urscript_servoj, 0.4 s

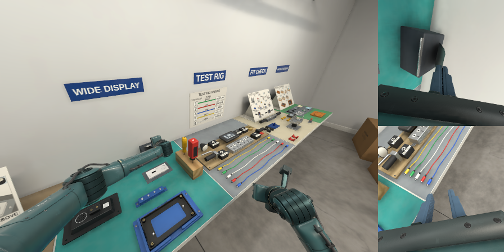R joints 11 22 -22 125 1 -87 34, 487 -208 151, 71 -7 -70, -10 -99 0, 30. L joints 60 24 -70 57 -2 -72 2, 703 336 139, 64 63 -44, 31 32 90, 0. Torso joints 452. Base. Camera 119 16 607, 87 15 -48, 17 -98 0
servoj([0.1925, 0.3876, -0.3771, 2.1777, 0.0176, -1.5167, 0.5993]) # right
rq_move(185) # right
servoj([1.0468, 0.4214, -1.2173, 0.9965, -0.0331, -1.2583, 0.0368]) # left
rq_move(255) # left
set_torso([0.452])
set_base([0.000, 0.000, 0.0000])

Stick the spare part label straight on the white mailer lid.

servoj([0.1925, 0.3875, -0.3774, 2.1790, 0.0170, -1.5179, 0.5994]) # right
servoj([0.9871, 0.7470, -1.1439, 1.4523, 0.0899, -1.0356, 0.0425]) # left
rq_move(254) # left
